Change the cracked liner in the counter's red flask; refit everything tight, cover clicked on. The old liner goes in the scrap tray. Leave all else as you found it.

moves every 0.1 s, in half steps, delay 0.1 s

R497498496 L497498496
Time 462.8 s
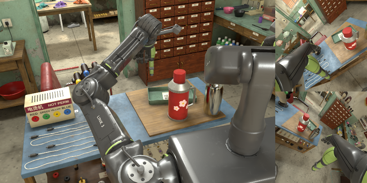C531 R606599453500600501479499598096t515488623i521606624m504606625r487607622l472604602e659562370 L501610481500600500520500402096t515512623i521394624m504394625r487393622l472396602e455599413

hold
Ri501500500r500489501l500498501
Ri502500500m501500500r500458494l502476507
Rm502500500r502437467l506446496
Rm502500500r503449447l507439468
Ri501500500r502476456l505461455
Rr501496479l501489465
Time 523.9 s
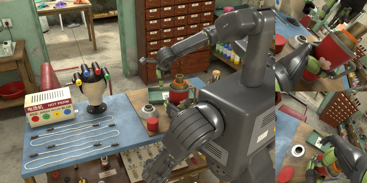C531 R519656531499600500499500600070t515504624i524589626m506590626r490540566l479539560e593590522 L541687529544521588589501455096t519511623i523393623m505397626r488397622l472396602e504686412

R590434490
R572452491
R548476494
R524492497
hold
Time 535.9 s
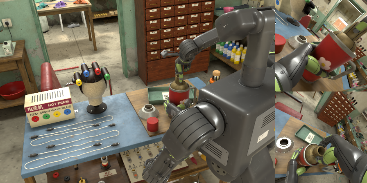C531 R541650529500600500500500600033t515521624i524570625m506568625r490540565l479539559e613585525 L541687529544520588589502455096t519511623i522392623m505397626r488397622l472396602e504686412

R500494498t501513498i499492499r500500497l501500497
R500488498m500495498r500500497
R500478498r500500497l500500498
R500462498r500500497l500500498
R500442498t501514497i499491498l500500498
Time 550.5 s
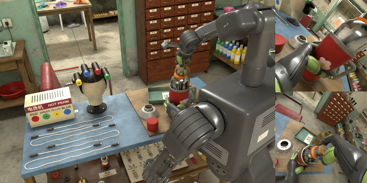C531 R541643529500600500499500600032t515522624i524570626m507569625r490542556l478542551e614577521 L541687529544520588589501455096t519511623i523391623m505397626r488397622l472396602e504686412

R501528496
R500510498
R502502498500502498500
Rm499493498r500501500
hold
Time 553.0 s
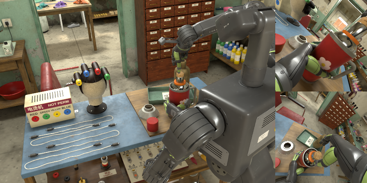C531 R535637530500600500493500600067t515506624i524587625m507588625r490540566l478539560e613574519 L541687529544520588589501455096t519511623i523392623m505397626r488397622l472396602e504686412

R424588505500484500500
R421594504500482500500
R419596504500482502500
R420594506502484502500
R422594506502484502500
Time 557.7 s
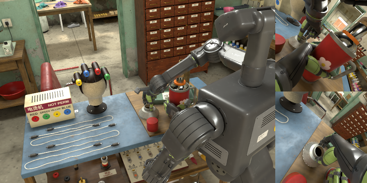C531 R501694533500600500466500594042t515517624i524575626m506574625r490540559l479540554e578612520 L541687529544520588589501455096t519511623i523392623m505397626r488397622l472396602e504686412

R500426498500488500500
R500396498500482500500r499501499l500501499
R500376500500478500500
R502372498500476500500
R500370498500476500500r500502499l500501499
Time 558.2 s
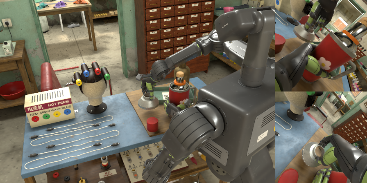C531 R501673533500600500455500589042t515517624i524575626m506574625r490541557l478541552e584599522 L541687529544520588589501455096t519511623i523392623m505397626r488397622l472396602e504686412

R502372498498476500500
R508372498498476500500
R522374498500476500500
R550388494500476500500
R578410490500476500500
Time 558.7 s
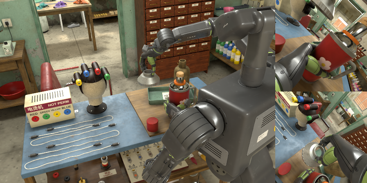C531 R503638533500600500436500577042t515517624i524575626m506574625r490543556l478542551e596584521 L541687529544520588589501455096t519511623i523392623m505397626r488397622l472396602e504686412

R604436489500476500500e613482505
R618462486498476498500e623498503
R616482486498478498500
R604492489500480498500
R576502491500486498500
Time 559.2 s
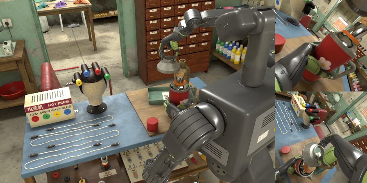C531 R530623530500600500420499560042t515517624i524575626m506574625r490543556l478542551e626581522 L541687529544520588589501455096t519511623i523392623m505397626r488397622l472396602e504686412

R542510494498492498500
R515508495
hold
hold
hold
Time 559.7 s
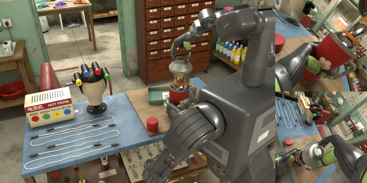C531 R541624529500600500416500554042t515517624i524575626m506574625r490543556l478542551e638585522 L541687529544520588589501455096t519511623i523392623m505397626r488397622l472396602e504686412

R500520498502500500500
R498540500
R498556500
R500564498
R502566498e503520505
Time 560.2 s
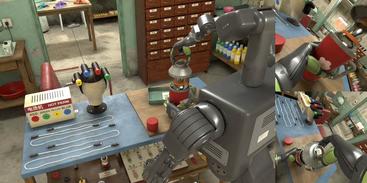C531 R541632530500600500416500554042t515517624i524575626m506574625r490543556l478542551e638589523 L541687529544520588589501455096t519511623i523392623m505397626r488397622l472396602e504686412

R500562498
R497548496
R497534496
R499524496
R499518496
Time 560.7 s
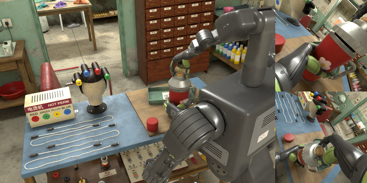C531 R541647530500600500416500554042t515517624i525575626m506574625r490543556l478542551e637594525 L541687529544520588589501455096t519511623i523392623m505397626r488397622l472396602e504686412

hold
Rt505536489i497481495
hold
hold
R500506500500516500500
R500506500500538500500
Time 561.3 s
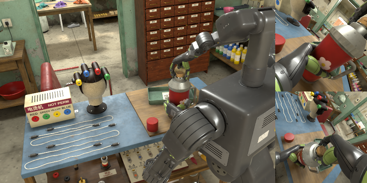C531 R541649530500600501416500554042t516517624i524575625m506574625r490543556l478542551e637595525 L541687529544520588589501455096t519511623i523392623m505397626r488397622l472396602e504686412

R500506498500560498500
R500506498500578498500
R500506498500592498500e417470503
R498506498502602498500
R498506500502606498500
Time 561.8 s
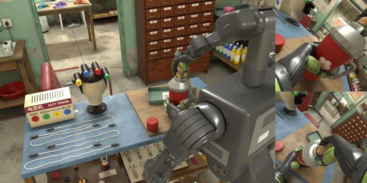C531 R541649530499600500459500591042t515516624i524575625m506573625r490543556l478542551e625590526 L541687529544520588589502455096t519511623i523392623m505397626r488397622l472396602e504686412

R498506500502606500500 Lt500450502i498530506r501509502
R500506500502606498500e399472478
R500506500502606498500e404450462
R500504500502606500500e414460460
R500504500502606500500e429486472
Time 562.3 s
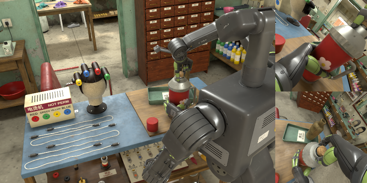C531 R541649529500600500552500585042t513516624i524574625m506573625r490543556l478542551e599582521 L541687529544520588589501455096t519512623i523391623m505397626r488397622l472396602e504686412

R500504502500606500500t509537489i498483496e438500478
R500504502500606500500
R500504500500606500500
R500504502500606500500e476530505
R500504502500606498500
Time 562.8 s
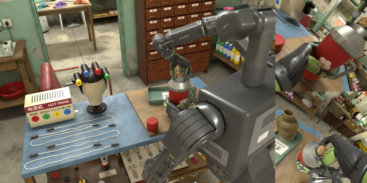C531 R540649529499600500600501505042t514516624i524574625m506574625r490543556l478542551e586582517 L541687529544520588589501455096t519512623i523391623m505397626r488397622l472396602e504686412

R500504502500606500500
R500504502502606500500
R502504502502604500500
R502504502500606500500
R503504504500606502500
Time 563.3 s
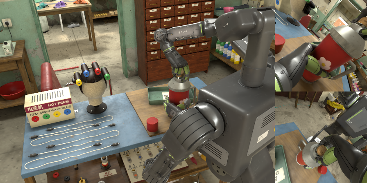C531 R540649529500600501560501420042t515517624i524575625m506574625r490543556l478542551e589588520 L541687529544520588589501455096t519512623i523391623m505397626r488397622l472396602e504686412

R503504504500608502500
R505506503500606500500e594502520
R505504503500606500500i497480496
R505504503500604500500e601496506
R504504501500586500500
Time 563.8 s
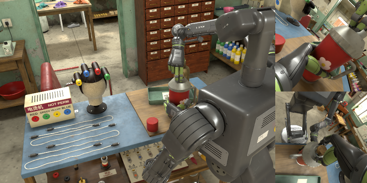C531 R540649529500600501468501405042t516518624i524576625m506574625r490543556l478542551e611587525 L541687529544520588589501455096t519512623i523391623m505397626r488397622l472396602e504686412

R502504502500566502500
R502504500500536502500e534500497
Li498532506r501508501
hold
hold
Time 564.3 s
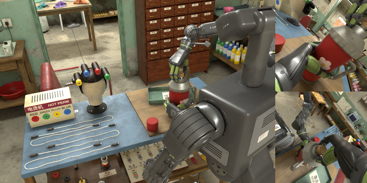C531 R540649530499600500427500431042t518518624i524576626m506574625r490543556l478542551e624585524 L542687529544520588589501455096t519512623i523391623m505397626r488397622l472396602e504686412

Rt501526494i498486497m499485496
Rt500512500i499502499m500496498r500500503l501499501
Rt501486502i501529495m500520498r499501530l502495513
Rt498458491i502546486m499544490r497533556l501507542
Rt498451485i497544485m498551485r495577548l495547552
Rt499463484r498585519l488585521
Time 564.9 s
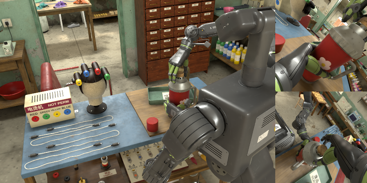C531 R541650530500600501427500431096t517492624i525611618m505604621r488554602l478538580e624586524 L541687529544520588589501455096t519512623i522392623m505397626r488397622l472396602e504686412

Rt498481486i497512492r501557494l492575493
Rt499492493i499505496m500506496r502517493
Rt499496496r501507495
Rt500501500i500498501m500499501r500502499l500502497
R500500498500490500500t500508507i500488509m500488509r500492507l501496505
